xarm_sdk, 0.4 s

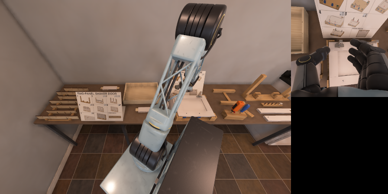R 107 -698 246, 21 -53 -82, -87 -49 10, 59, tips 0 -42 176, 30 40 178, 0 40 178, -30 40 178. Base. Head -56 47. Camera -16 137 934, 38 -56 -73, -83 -56 0
arm.set_servo_cartesian([107.4, -698.2, 245.7, 172.9, -34.2, -56.5])
arm.set_gripper_position(327)
arm.move_thumb(0.0, -41.9, 176.0)
arm.move_index(30.3, 39.9, 178.2)
arm.move_middle(0.0, 40.0, 178.2)
arm.move_ring(-30.3, 39.9, 178.1)
base.move(0.0, 0.0, 0.0)
head.move(-55.8, 47.0)

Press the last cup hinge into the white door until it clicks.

arm.set_servo_cartesian([105.1, -643.8, 327.4, 173.5, -33.7, -56.8])
arm.set_gripper_position(447)
arm.move_thumb(0.0, -52.9, 176.0)
arm.move_index(30.3, 50.9, 178.2)
arm.move_middle(0.0, 51.0, 178.2)
arm.move_ring(-30.3, 50.9, 178.1)
head.move(-55.7, 47.0)
